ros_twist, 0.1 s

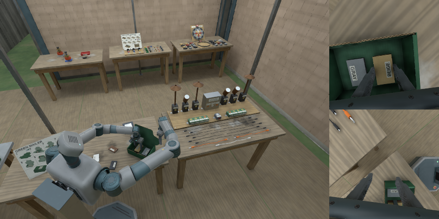R 707 -263 201, -2 0 -100, -98 17 2, 72. L 643 -11 29, 0 0 -100, 3 100 0, 54. Base. Camera -224 -714 1474, 69 32 -65, 41 -91 -1

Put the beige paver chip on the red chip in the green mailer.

right_twist: {linear: {x: 0.000, y: 0.000, z: 0.000}, angular: {x: 0.00, y: 0.00, z: 0.00}}
right_gripper: {position: 0.072}
left_twist: {linear: {x: 0.005, y: -0.001, z: -0.011}, angular: {x: 0.00, y: 0.00, z: 0.00}}
left_gripper: {position: 0.072}
cmd_vel: {linear: {x: 0.000, y: 0.000}, angular: {z: 0.00}}
